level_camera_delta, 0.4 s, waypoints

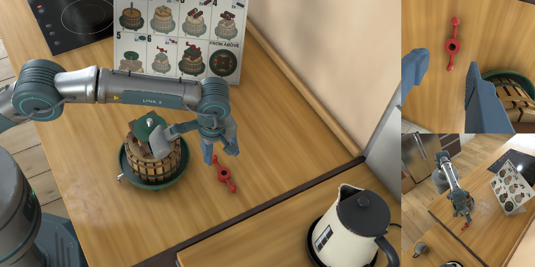R 32 1054 670, -1 100 1, -93 -1 -37, 59. Base. Camera 1166, 1 81 58, 100 -1 0

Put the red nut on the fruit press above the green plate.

R522535490500470499500 B500500500
